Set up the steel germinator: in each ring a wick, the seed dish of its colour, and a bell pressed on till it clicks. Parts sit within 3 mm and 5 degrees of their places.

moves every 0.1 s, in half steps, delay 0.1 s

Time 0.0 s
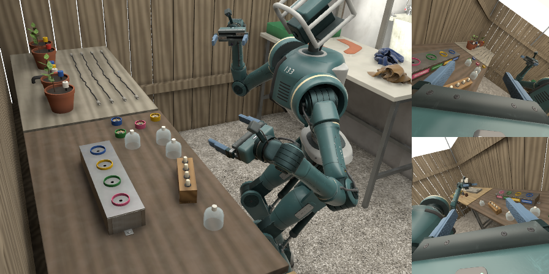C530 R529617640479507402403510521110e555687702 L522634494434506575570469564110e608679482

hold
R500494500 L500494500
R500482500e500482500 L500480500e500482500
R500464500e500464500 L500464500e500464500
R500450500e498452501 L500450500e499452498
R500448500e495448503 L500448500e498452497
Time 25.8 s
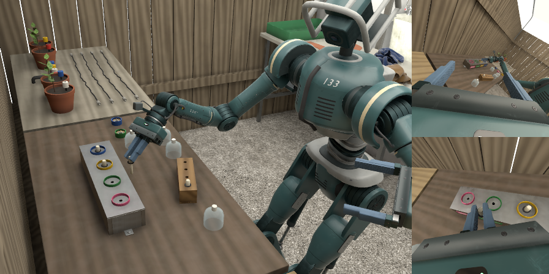C530 R448672508450561439422500563012e526672586 L580618411410506543539469586110e663664434

R444512487499508503500
R464516491501506502500
R485512497
hold
hold
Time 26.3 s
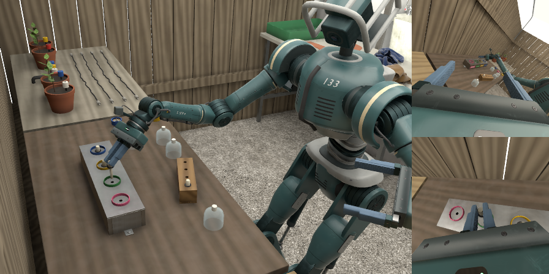C530 R435675505446561442426500568012e522665580 L580618411410506543540468586110e663664434

R500502500
hold
R500510500
R502518499
R502526499
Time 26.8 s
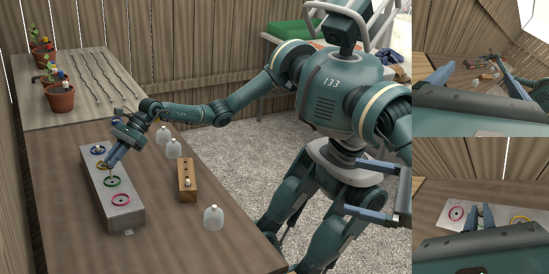C530 R435676505446561442426500568012e522666580 L580618411410506543540469586110e663664434

R500528500e511512496
R500540500
R500550500501500502500
R498548501
R500536500
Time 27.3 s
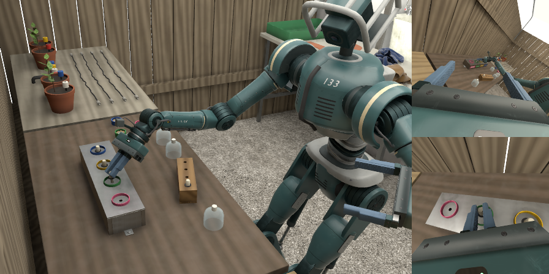C530 R435686505446561442426499568012e525669580 L580618411410506543540469586110e663663434

R501520502
hold
hold
R500504500502500499510
R500504500502500499507
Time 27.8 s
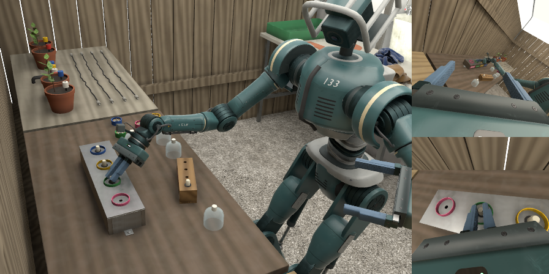C530 R436689505446560442426499568012e526670580 L580618411410506543540469586110e663663434

hold
hold
R500494500
R505478501
R515462503498498501500
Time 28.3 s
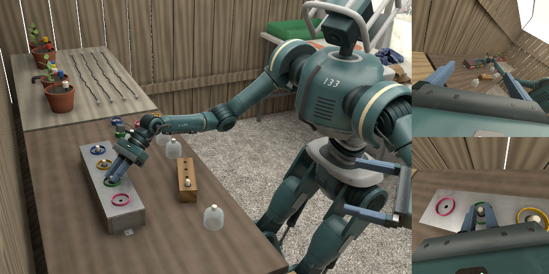C530 R436689505446561442426499568019e525670580 L580618411410506543540468586110e663664434

R549466504497492499500
R584478504499486498513
R605490505500482500500e540550541
R612494506500480500500e545548541
R613500508499480498500e546542543
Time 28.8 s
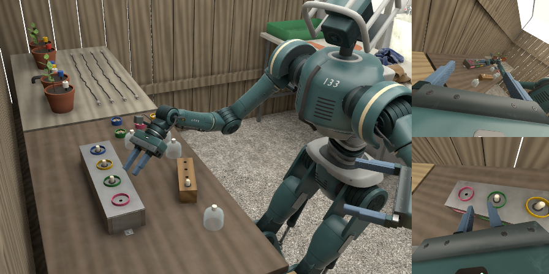C530 R454683506452560436420499560032e530676587 L580618411410506544540469586110e663664434

R615502507499480498500e544536544
R617504506498480501500e546534543
R612506506498480501500e547530540
R604510507499482498500
R589514506499484498500
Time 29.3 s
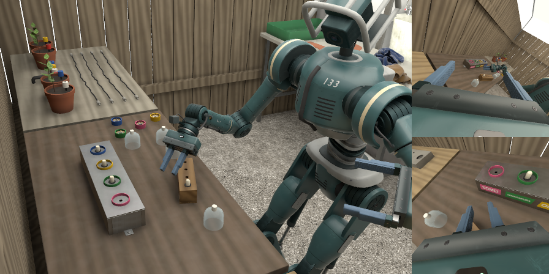C530 R483683508463559429411500546032e543686598 L580618411410506543540469586110e663664434

R562520503499488498500
R542522501500492500500
R519514501500496500500
hold
hold
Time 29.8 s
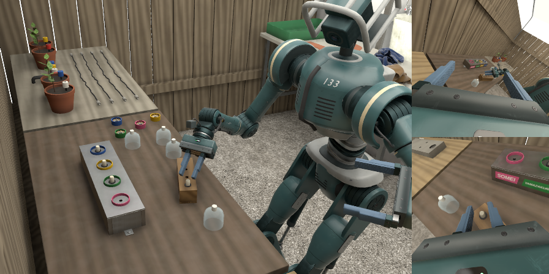C530 R495687508469559426408500539032e550690604 L580618411410506543540469586110e663664434

R500500500
hold
R500506500
R499520498
R499528498500500500492
R501526497
R502518499
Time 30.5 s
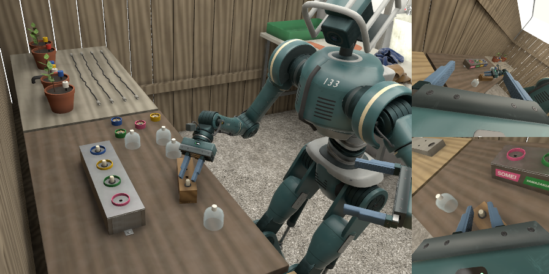C530 R495690508469559426408500539029e551690605 L580618411410506543540469586110e663664434

R500508500
hold
hold
R500500500500500500484
hold
hold
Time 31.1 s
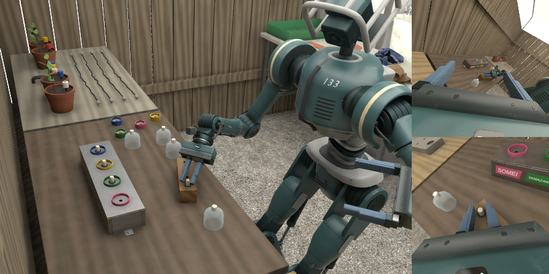C530 R495693508469559426408500539023e552691605 L580618411410506543540469586110e663664434

hold
hold
R500500500500500500496
R500500500500500500504
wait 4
R500482500
R500462500
R500444500
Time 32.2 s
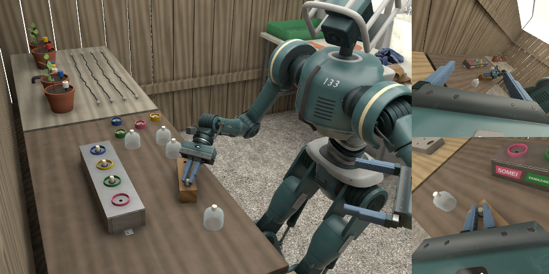C530 R495691508469559426408500539013e552690605 L580618411410506543540469586110e663664434

R496436498
R472444484500502500500e462484462
R445458470500506500500e457478446
R422470458500508500500e453472440
R409478451500510500500
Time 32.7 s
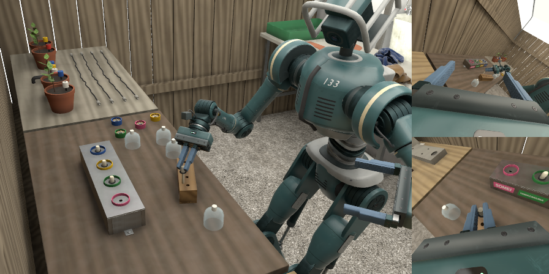C530 R489678505468559426409501540013e543686597 L580618411410506543540469586110e663664434

R402482448500512500500
R402486448499512503500
R401488447499510503500
R403492450500510500500
R410496453500510500500
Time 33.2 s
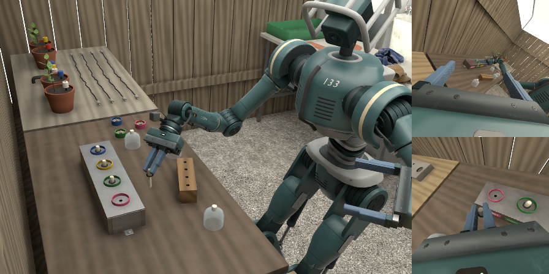C530 R465673492461559430412500548013e530675581 L580618411410506543539469586110e663664434

R423502459498510501500e478452446
R444512472499508503500e489466458
R465518484
R482512492
hold
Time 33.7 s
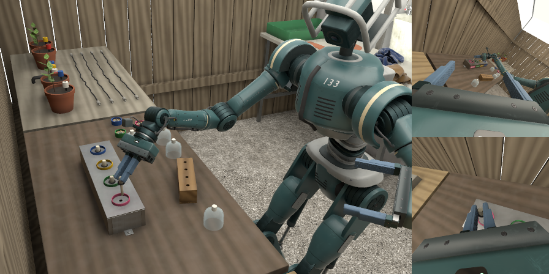C530 R447674483457559432416500554013e524663569 L580618411410506543540469586110e663663434

hold
hold
R499510498
R500518496
R500526496
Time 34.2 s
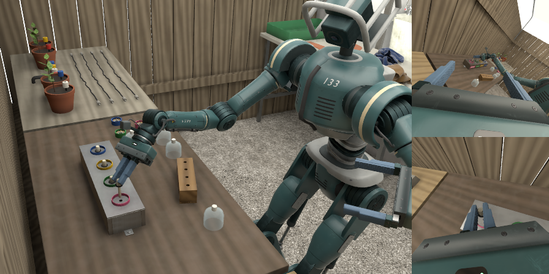C530 R446676482456559432416500554013e524663569 L580618411410506543540469586110e663663434

R500530500
R501540502
R498548501
R498546501
R500536500
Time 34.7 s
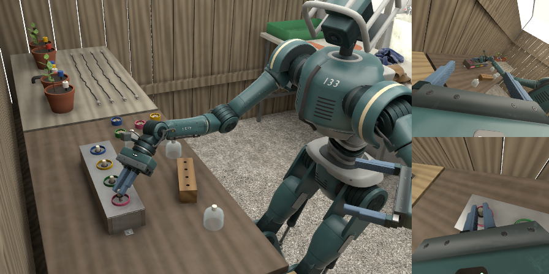C530 R446686482457559432416500554013e526665569 L580618411410506543540469586110e663663434

R500522500
hold
hold
hold
R500502500502502499510
R500502500502502499507
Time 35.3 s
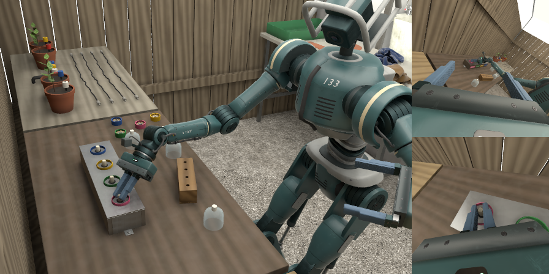C530 R447689482456559432416500554013e526666569 L580618411410506543540469586110e663663434

R500502500
hold
R501486502
R500466504
R497452527499504503500
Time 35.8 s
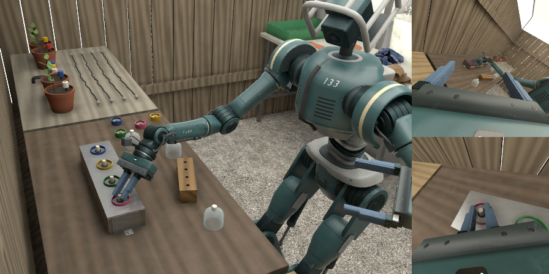C530 R447688482456560433416500554020e526666569 L580618411410506543540469586110e663663434

R497456562500510500500e501524541
R496470595500516500539e509538559
R495482610500518500500
R493494615498520501500
R493502618498520501500
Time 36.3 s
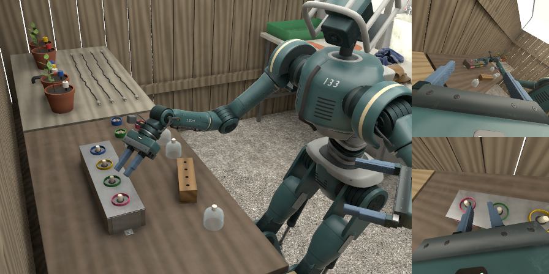C530 R446679502448559438423499564036e527672581 L580618411410506543540469586110e663663434

R494504620500520500500
R493506618500520500500e526526568
R493508618500520500500e529524564
R493510618500520500500e531518565
R493510618500520500500
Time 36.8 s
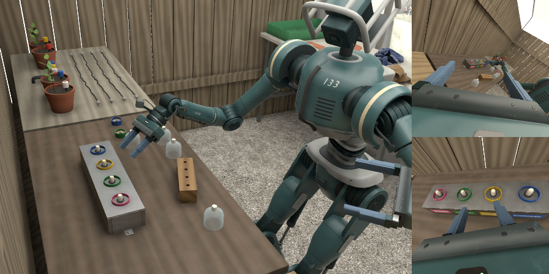C530 R444681534437558449437499577059e534680600 L580618411410506543540468586110e663664434

R494512617500520500500
R494514617500520500500
R493514618499520503500
R493514618501520502500
R493514618500520500500e535504547
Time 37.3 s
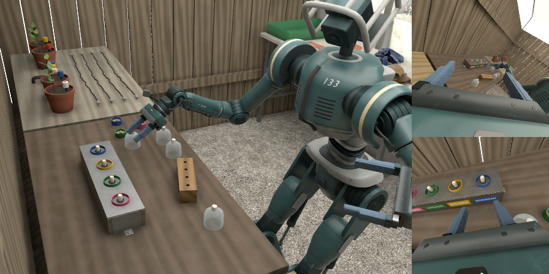C530 R443684565428557461452499588059e543682617 L580618411410506543540469586110e663663434

R493514618500520500500
R493518618500522500500
R493518618500522500500
R494520617498520501500
R493522615499520503500
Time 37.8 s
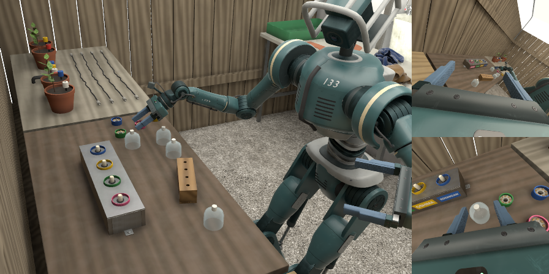C530 R441688596422557475469500595059e551682629 L580618411410506543540469586110e663664434

R493526618501520502500
R492528609500520500500
R493530595500518500500
R496534572500514500500
R498532548500508500500
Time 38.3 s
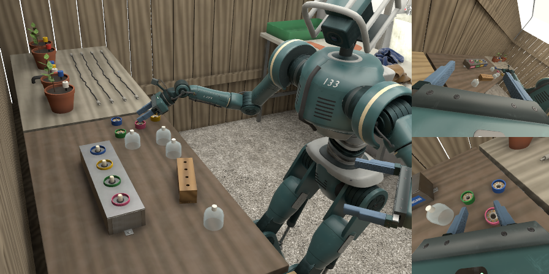C530 R440696624418556488485500599059e558680637 L580618411410506543540469586110e663664434

R499524526500504500500
R499512510
hold
hold
hold
hold
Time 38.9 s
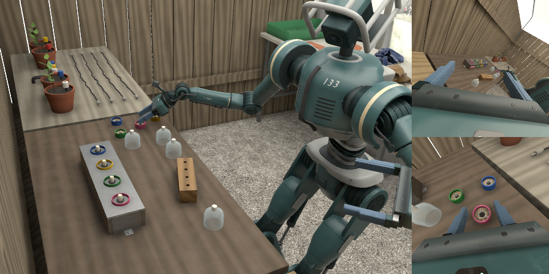C530 R440700629418556490488500599059e559680637 L580618411410506543540469586110e663664434

R501510497
R500522496500500500497
R499526498
R498520501
R500512500
hold
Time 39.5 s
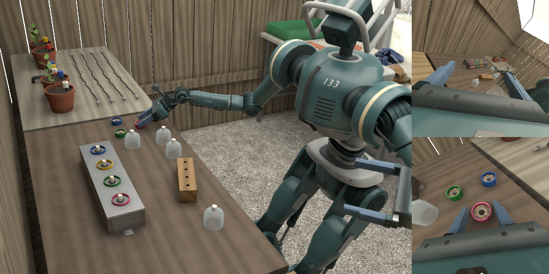C530 R440704629418556490488500599056e559681636 L580618411410506543540469586110e663664434

hold
R500500500500500500484
hold
hold
hold
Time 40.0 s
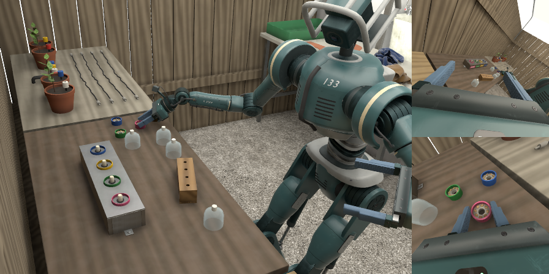C530 R440705628418556490488500599044e559681636 L580618411410506543540469586110e663664434

hold
hold
R501478497
R501454490
R502436471500496500500
R502432448500492500500e484496496
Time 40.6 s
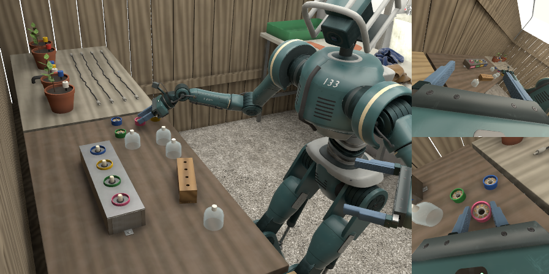C530 R440699627418556490488500599044e559681636 L580618411410506543540469586110e663664434

R505436425500488500500e480498489
R506448408500486500500e476500484
R507458396500484500500e473500478
R504468393500482500500e473502474
R505474390500482500500e470504469
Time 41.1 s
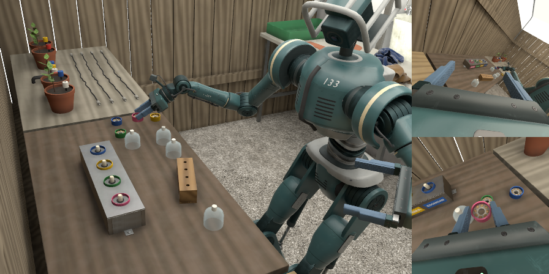C530 R441684605420556481476500597044e554680633 L580618411410506543540469586110e663664434

R506480392500482500500e471504466
R508482391500482500500
R507486389500482500500
R507490389500482500500
R507492389499482498500
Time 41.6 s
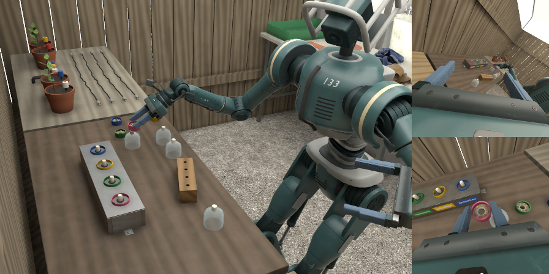C530 R442679576424556468461499592044e546681624 L580618411410506543540469586110e663663434

R507494389498482501500
R507494389498482501500
R506496392500484500500
R506496392500484500500e473498435
R507496389500482500500e477496433
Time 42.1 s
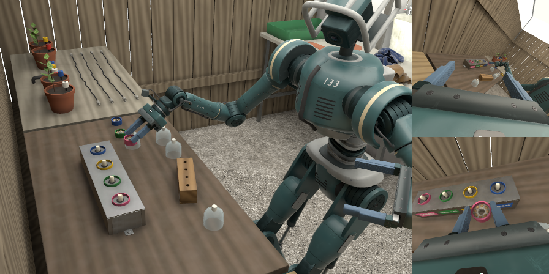C530 R443678547430556457447499585044e538681611 L580618411410506543540469586110e663664434

R507496389500482500500
R507496389500484500500
R506500392500484500500
R506500392498482501500
R506500392498482501500
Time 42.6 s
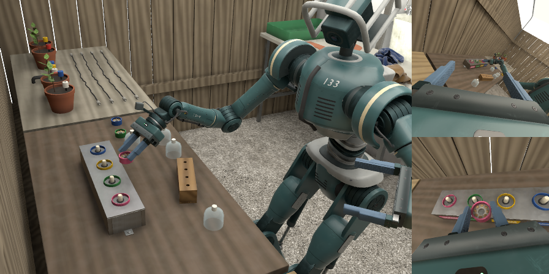C530 R445677517438557446434499575044e532678593 L580618411410506543540469586110e663664434

R506500392499484498500
R508500391499484498500
R506504404500484500500e491470433
R504508416500486500500
R503510438500490500500
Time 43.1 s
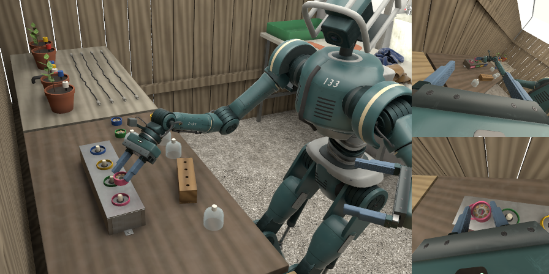C530 R446678490447557437424500564044e527671576 L580618411410506543540469586110e663664434

R503512459
R501508481498498501500
hold
R500500500
hold
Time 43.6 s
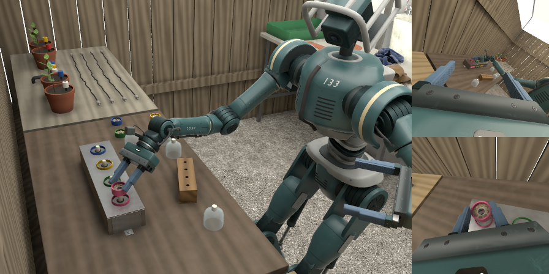C530 R447680482449556435421500562044e527667569 L580618411410506543540469586110e663664434

R501502502
R501510502
R499520503503500501500
R499526503
R500526500
R500528500
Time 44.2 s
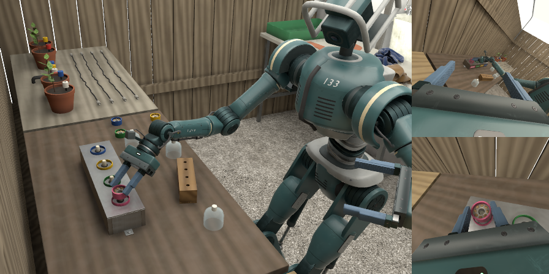C530 R447684483449557436421499562044e527668570 L580618411410506543540469586110e663664434

R500528500
R500518500
hold
hold
R500504500500500500510
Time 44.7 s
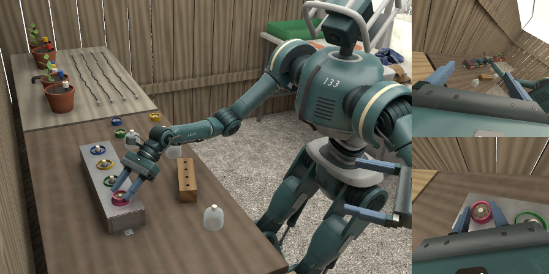C530 R447688482449556435421499562044e528669570 L580618411410506543540469586110e663663434

hold
hold
hold
R499488505
R498470513500502500500
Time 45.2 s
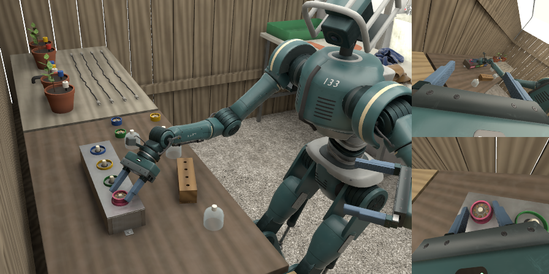C530 R447688483449556435421499562054e528669570 L580618411410506543540469586110e663664434

R493462536500506500500
R487472568500510500500
R480486593500512500505
R479492603500514500500e508526560
R479494610500514500500e511526563
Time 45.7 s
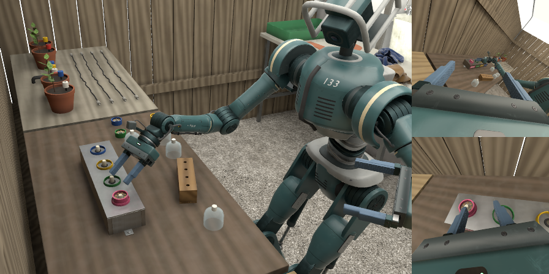C530 R444681498444556439426499567059e528672579 L580618411410506543540469586110e663664434

R478498608500514500500
R475502612500516500500
R477504611498516501500
R479504610498516501500
R479504610500516500500
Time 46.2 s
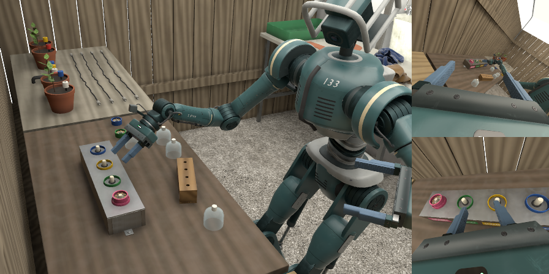C530 R438681528435555447436499577059e531677596 L580618411410506543540469586110e663664434

R476506609500516500500
R476508609500514500500e514504552
R477508611500514500500
R477508611500516500500
R476510609501516502500
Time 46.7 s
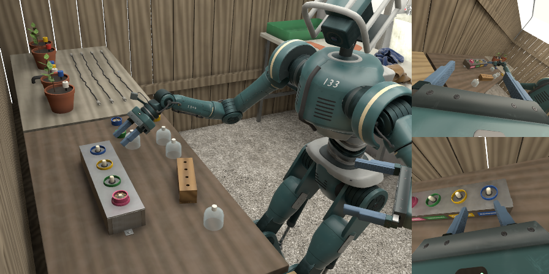C530 R432683557429555457448500585059e534678611 L580618411410506543540469586110e663664434

R478514608501516502500
R478516608500516500500
R478518608500516500500
R478522608500516500500e514494531
R478528608500514500500e513494527
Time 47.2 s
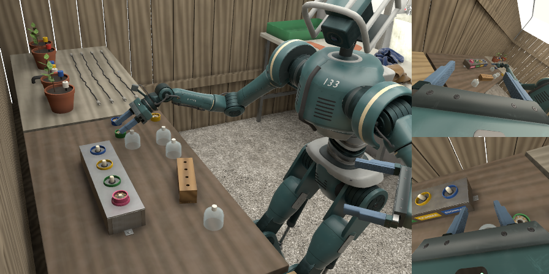C530 R427687586423555467460499592059e538676624 L580618411410506543540469586110e663664434

R480534600498514501500
R483540582498512501500
R488544558500510500500
R492540535
R497530515
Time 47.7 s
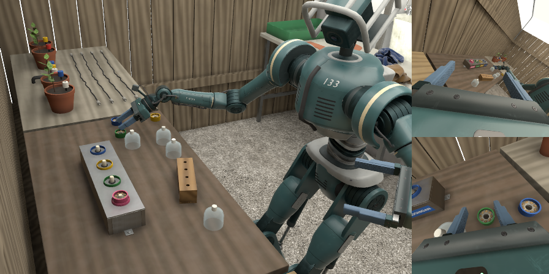C530 R423696606420555474469500595059e541675629 L580618411410506543540469586110e663664434

hold
R500504500
hold
hold
R498510497
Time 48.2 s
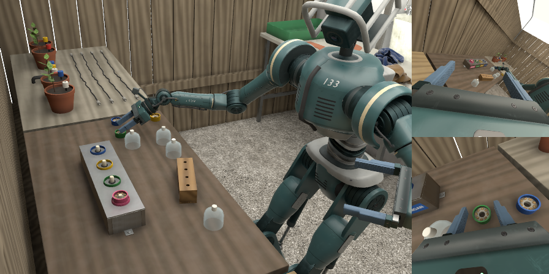C530 R422700608420555475470500595059e541675629 L580618411410506543540469586110e663664434

R499522494500500500497
R500526496
R500520500
R500512500
R500504500
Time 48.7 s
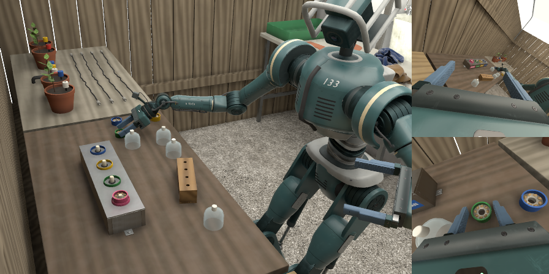C530 R422705607420555475470500595056e541676628 L580618411410506543540469586110e663664434

hold
R500500500500502500484
hold
R500500500500500500500
hold
hold
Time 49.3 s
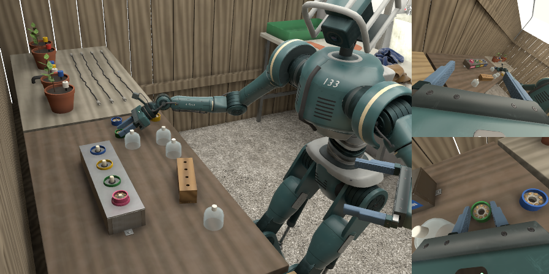C530 R422705607420555476471500596044e541677627 L580618411410506543540469586110e663664434

hold
R500478496
R502454487500498500500
R505438465500494500500
R508434439500490500500
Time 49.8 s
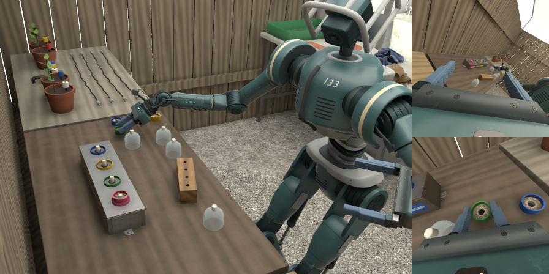C530 R422699606420555475470500595043e541676628 L580618411410506543540469586110e663664434

R511442417500488500500
R514452401500486500500
R516464393500484500500e483506463
R517470390500482500500e482506457
R515476391500482500500
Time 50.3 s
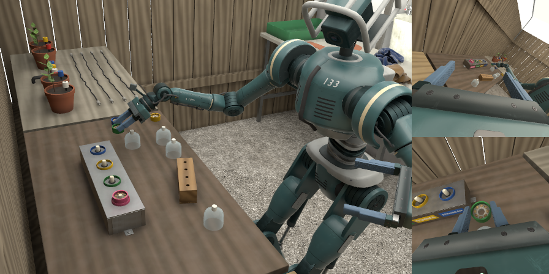C530 R426686582424555466459500591043e537676623 L580618411410506543540469586110e663664434

R516478389500484500500
R518482388498484501500
R516486389500484500500
R516488389499482498500
R515488391499484498500
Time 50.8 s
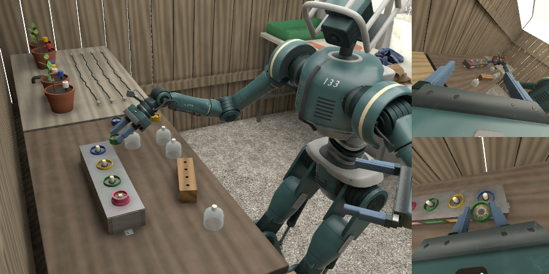C530 R429681552430555455445499584043e532676611 L580618411410506543540469586110e663664434

R517490390500484500500e484496437
R518490388500484500500
R516492389500482500500
R515492391498484501500
R514496401498486501500
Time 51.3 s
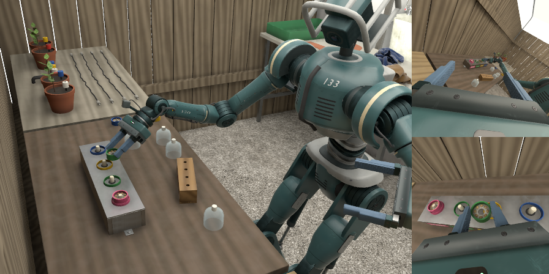C530 R433678523438555444433500574043e527674595 L580618411410506543540468586110e663664434

R512502414500488500500
R507508438500490500500
R506512459500494500500
R503508482
R501502495500498500500
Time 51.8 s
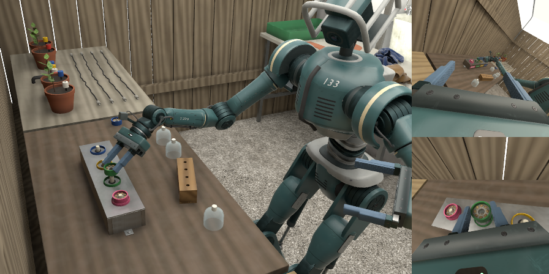C530 R436680505443555439427500568043e525670584 L580618411410506543540469586110e663664434

hold
hold
R500510500
R499518498501500502500
R499526498
